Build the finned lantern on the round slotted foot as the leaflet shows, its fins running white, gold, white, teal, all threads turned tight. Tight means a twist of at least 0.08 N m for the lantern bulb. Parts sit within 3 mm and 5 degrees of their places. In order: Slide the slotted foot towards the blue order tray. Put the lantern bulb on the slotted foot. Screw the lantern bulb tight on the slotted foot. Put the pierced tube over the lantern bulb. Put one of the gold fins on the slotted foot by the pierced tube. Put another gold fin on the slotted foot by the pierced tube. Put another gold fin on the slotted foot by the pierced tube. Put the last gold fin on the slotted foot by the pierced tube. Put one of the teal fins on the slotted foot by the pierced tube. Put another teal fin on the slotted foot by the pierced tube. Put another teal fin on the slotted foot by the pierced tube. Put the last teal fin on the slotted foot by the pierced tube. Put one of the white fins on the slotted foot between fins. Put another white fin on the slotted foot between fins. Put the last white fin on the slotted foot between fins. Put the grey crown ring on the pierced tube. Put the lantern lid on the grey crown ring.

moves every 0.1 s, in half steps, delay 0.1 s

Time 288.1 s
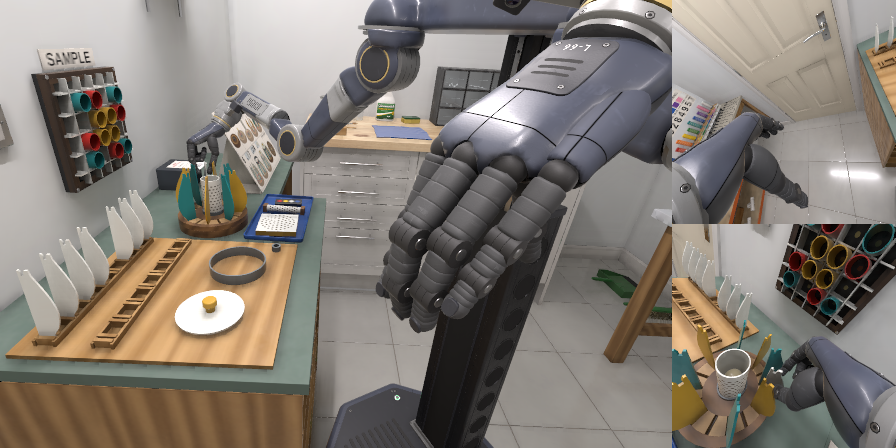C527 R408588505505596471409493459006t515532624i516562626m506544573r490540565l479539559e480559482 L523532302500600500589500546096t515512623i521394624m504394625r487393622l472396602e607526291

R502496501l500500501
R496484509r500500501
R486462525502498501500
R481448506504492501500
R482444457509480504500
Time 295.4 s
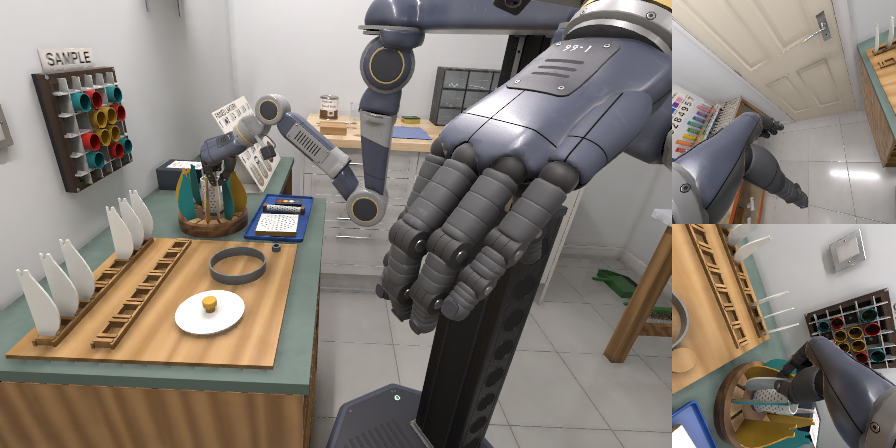C527 R429582467475590537410492458000t515540624i516553626m506545562r490543556l478542551e522584450 L523532302500600500589500546096t515512623i521394624m504394625r487393622l472396602e607526291

R502500501
hold
hold
R502502501
R502506501500496500500
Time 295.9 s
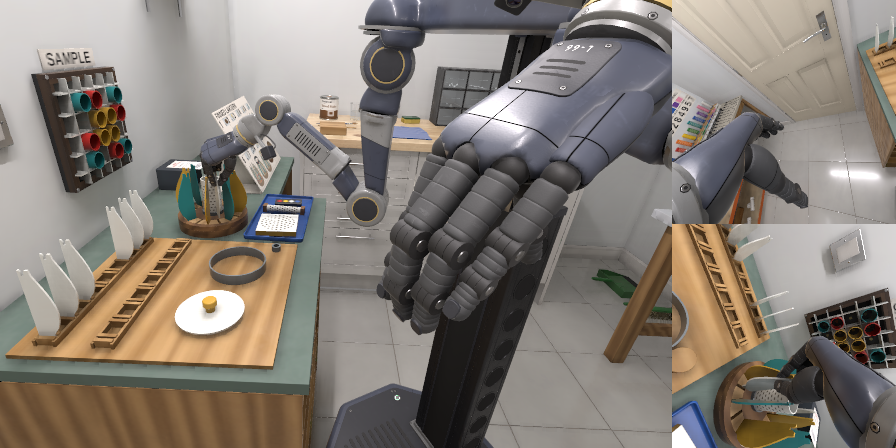C527 R429582467475590537410492458000t515539624i516553626m506545562r489543556l478542551e523584450 L523532302500600500589500546096t515512623i521394624m504394625r487393622l472396602e607526291

R502508501499494502500
R502510504499496502500
R502512501
R502510501
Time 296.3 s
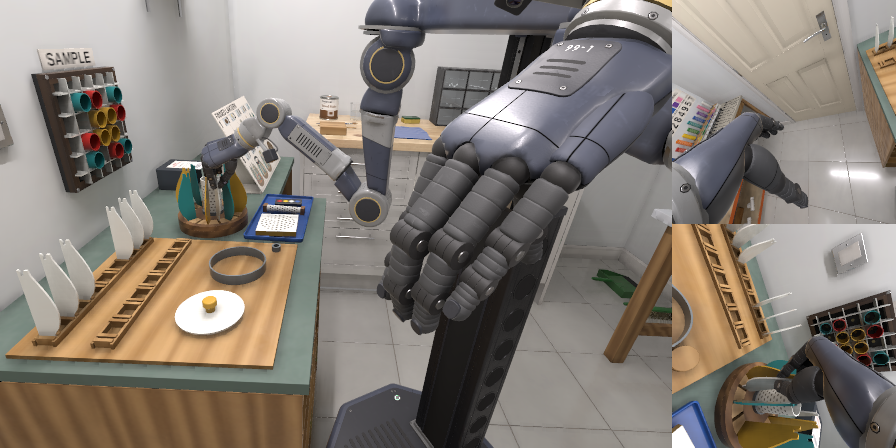C527 R429585467474590536411492455000t515540624i516553626m506545562r489543556l478542551e525584449 L523532302500600500589500546096t515512623i521394624m504394625r487393622l472396602e607526291

R503506500
R504504498
R504502495
R502502501497498498500
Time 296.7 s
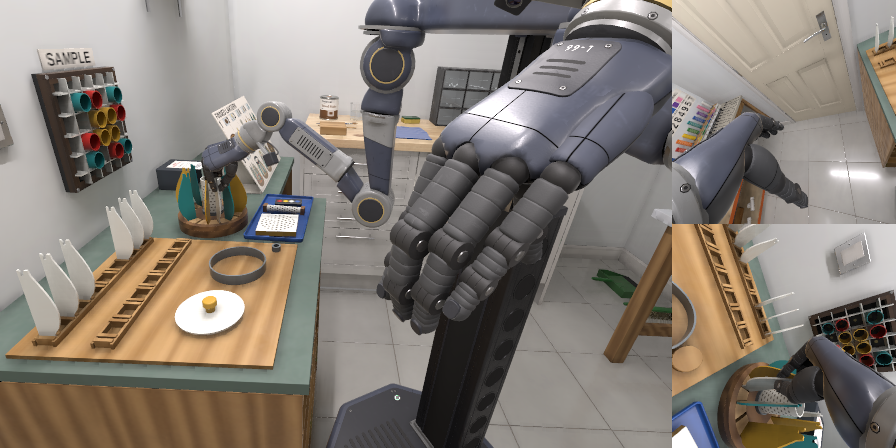C527 R429586466474590536411492455000t515540624i516553626m506545562r489543556l478542551e526584449 L523532302500600500589500546096t515512623i521394624m504394625r487393622l472396602e607526291

R498500509491498496500
R496500512489500494500
R495502514489500494500
R495504514491500496500
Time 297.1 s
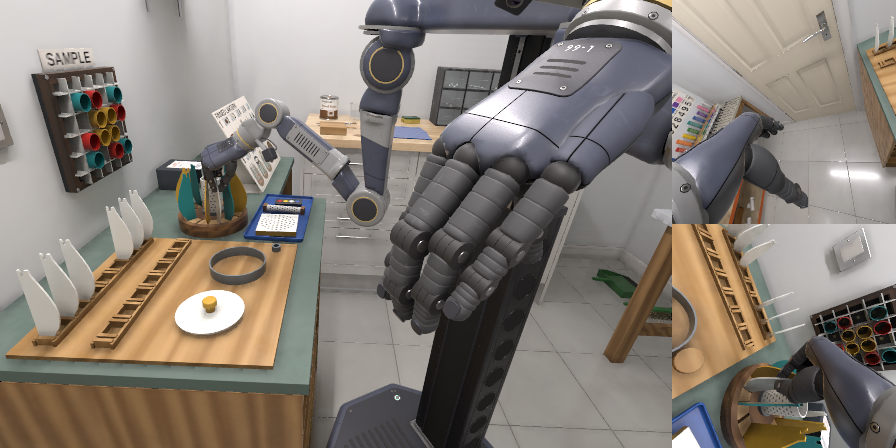C527 R428586468477593529411492455000t515540624i516553626m506545562r489543556l478542551e521584450 L523532302500600500589500546096t515512623i521394624m504394625r487393622l472396602e607526291

R496504512492500494500
R496502512492500494500
R496504509492500497500
R498508506
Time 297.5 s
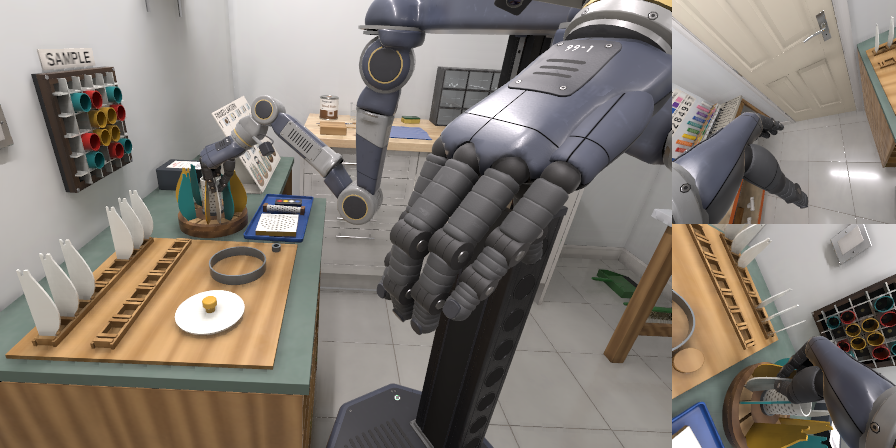C527 R427587470480595523411492456000t515540624i516553626m506545562r489543556l478542551e517584451 L523532302500600500589500546096t515512623i521394624m504394625r487393622l472396602e607526291

R499510504
R502508504
hold
R500504503498500499500
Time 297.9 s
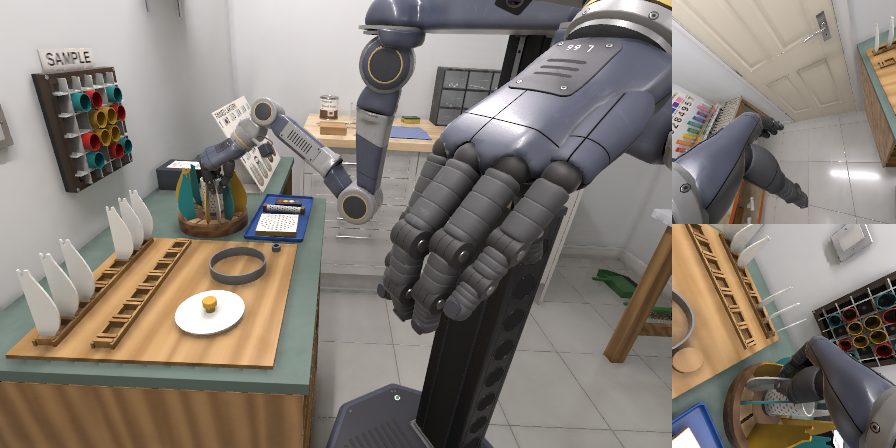C527 R427589470480595523411492456000t515540624i516553626m506545562r489543556l478542551e518584451 L524532302500600500589500546096t515512623i521394624m504394625r487393622l472396602e607526291

hold
hold
R500500503500500500500
hold
hold
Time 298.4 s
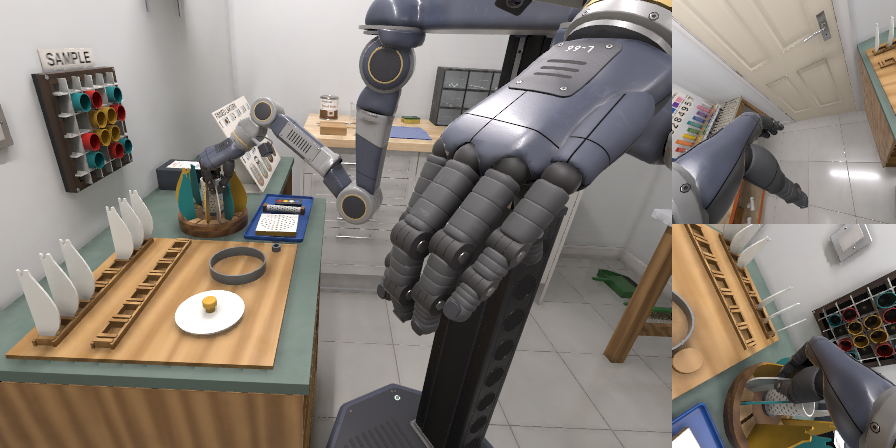C527 R427588470480595522411492456000t515540624i516553626m506545562r489543556l478542551e518584451 L523532302500600500589500546096t515512623i521394624m504394625r487393622l472396602e607526291

hold
R502500501
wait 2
R500500503
Rt502507498i501492498
R502502501t501503499i501497499
R503504502t500499500i500501500
